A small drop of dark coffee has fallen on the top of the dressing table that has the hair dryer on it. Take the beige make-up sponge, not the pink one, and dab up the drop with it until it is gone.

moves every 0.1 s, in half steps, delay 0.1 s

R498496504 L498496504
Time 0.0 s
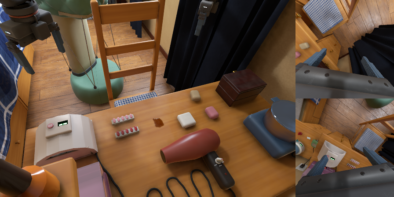C549 R428581352500600500541500591110e310506398 L568591440500600500541500591110e550553566

hold
R497496503
R496498501
R496500501500502500500 L498498501
R496500501e508526485
R496500501502502499500e505532485
R494502500502504499500e501532486
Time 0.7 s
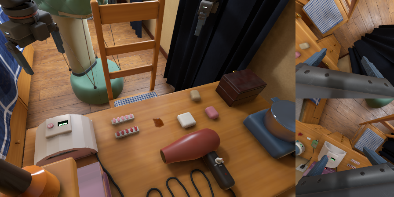C549 R428581352500600501542500591110e310507398 L568591440500600500541500591110e550553565

R493504501502504499500e504530486
R493506501502504499500e505532485
R493506501502504499500e502536485 L498496504
R492506499502506499500e502538485
R492508499502506499500e501538486
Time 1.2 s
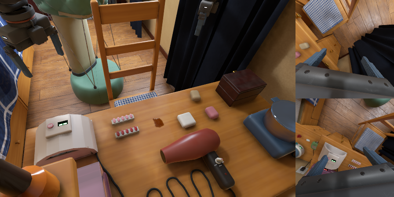C549 R426583351501600502545497589110e308511397 L568591440500600500541500591110e550553565

R494510500502506499500e502540485
R496510501502506499500e504542483
R496512501502506499500e502544485
R496514501503506497500e507546483
R497514503504506499500e508548482
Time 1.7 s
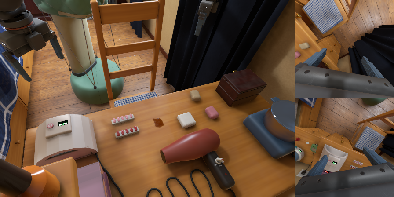C549 R425587351503600504550495587110e306518396 L568591440500600500541500591110e550553565

R498512501503506500500e508546482
R500514503502506499500e507548483
R503516503503506497500e511548482
R505516506503506497500e515548481
R508516506504504499500e515546481
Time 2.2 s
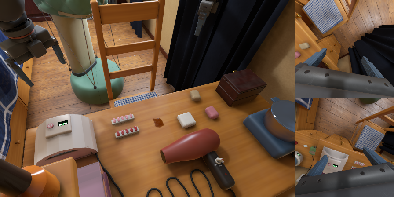C549 R425592351505600507555491583110e305528394 L568591440500600500541500591110e550553565

R510516505503504500500e515546481
R512514505503506500500e520544480
R515514505502506499500e523544480
R517514507502504499500e525540480
R518512508503504500500e525540480
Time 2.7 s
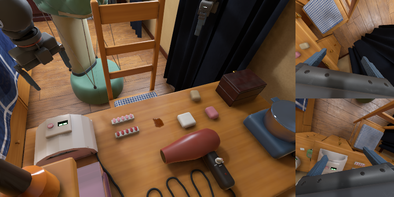C549 R428597351506599510558489580110e306536392 L568591440500600500541500591110e550553565

R521510509503504500500e531540478
R522508507e530538479
R525506510502504499500e533532480
R525506510e531528481
R525504510501504502500e537528478
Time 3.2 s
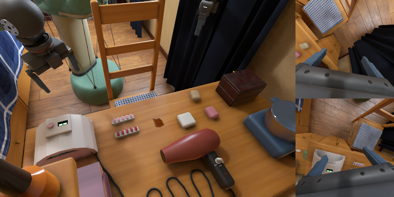C549 R434600353506599511561487578110e310544389 L568591440500600500541500591110e550553565

R528502510e537526478
R529500509498502501500e537522478
R529498509498502501500e537518478
R528496510e538514480
R526494509498502501500e537512481
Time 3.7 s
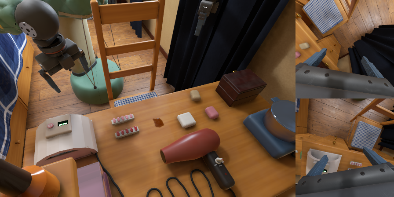C549 R442602355505599511563488576110e318550385 L568591440500600500541500591110e550553566

R528492508e538510480
R528490508498502501500e540508481
R528488508497502503500
R525488507496502501500
R524486506496502501500
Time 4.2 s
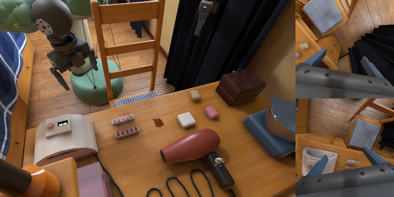C549 R449600356504599510565490576110e325551382 L568591440500600500541500591110e550553566

R522486507496502501500
R522484507497502503500
R520484504497502503500e536496487
R518484503496502501500e535496488
R518484506496500501500
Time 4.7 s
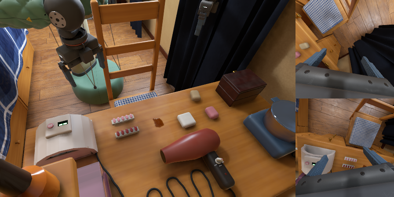C549 R455597357502600507566494575110e330550380 L568591440500600500541500591110e550552566

R515484505496500501500
R514484504496502501500
R511484504496502501500
R511486504
R510486502497502503500
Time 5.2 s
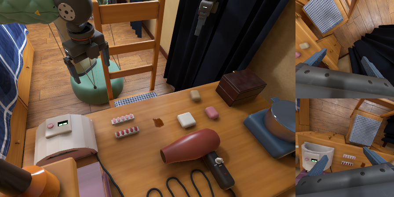C549 R459594357501600503567497574110e335551378 L568591440500600500541500591110e550552566

R507486502
R507486502497502500500
R505488503497500500500
R504490505
R503492503498500501500
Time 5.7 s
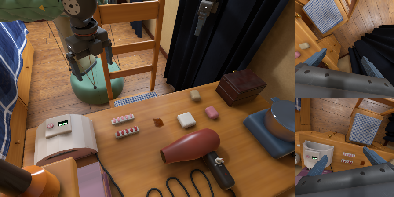C549 R461592357500600501568499573110e337551378 L568591440500600500541500591110e550552566

R503492503
Re511468498 Le494506484
hold
hold
hold
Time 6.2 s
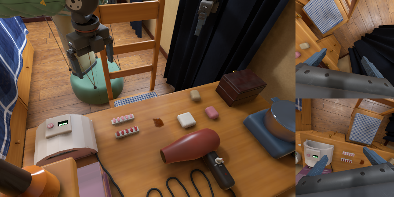C549 R462591357500600500568500573110e337546378 L568591440500600500541500591110e550552566

hold
hold
hold
R498494504
R497492505
